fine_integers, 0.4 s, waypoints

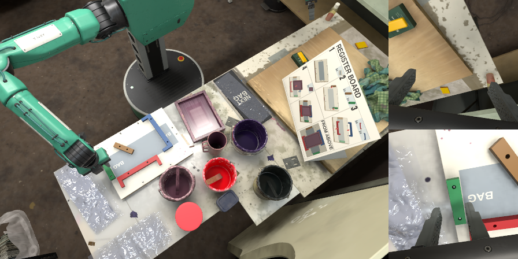R 502 -560 80, 1 1 -100, 4 100 1, 36. L 452 608 210, 28 31 -91, -73 68 1, 110. Base. Camera 895 -392 1056, -29 22 -93, 59 81 1
50197,-55950,8010,573,31356,138,3599,45154,60847,20967,-10888,25078,2500,11000,0,0,0

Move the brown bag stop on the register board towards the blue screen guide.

44216,-59584,10019,1088,31316,468,3599,45157,60850,20949,-10891,25081,2502,11000,0,1,0
